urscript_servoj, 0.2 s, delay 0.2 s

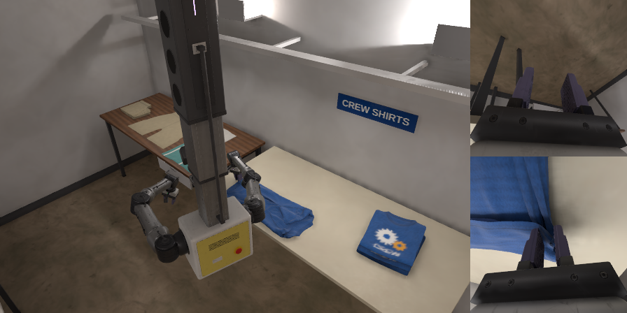R joints 72 31 -55 32 56 -103 67, 648 -460 38, -23 -6 -97, 92 32 -23, 19. L joints 92 8 -108 64 86 -77 11, 657 52 66, 18 16 -97, 70 67 24, 44. Torso joints 253. Base. Camera -1106 402 1529, 75 -36 -55, -47 -88 -7
servoj([1.2531, 0.5374, -0.9535, 0.5610, 0.9775, -1.7908, 1.1729]) # right
rq_move(204) # right
servoj([1.6045, 0.1470, -1.8885, 1.1140, 1.4960, -1.3422, 0.1947]) # left
rq_move(136) # left
set_torso([0.253])
set_base([0.000, 0.000, 0.0000])

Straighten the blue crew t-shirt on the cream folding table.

servoj([1.2527, 0.6395, -0.9424, 0.7767, 1.0527, -1.8085, 1.2635]) # right
rq_move(131) # right
set_base([0.000, 0.000, -0.0004])
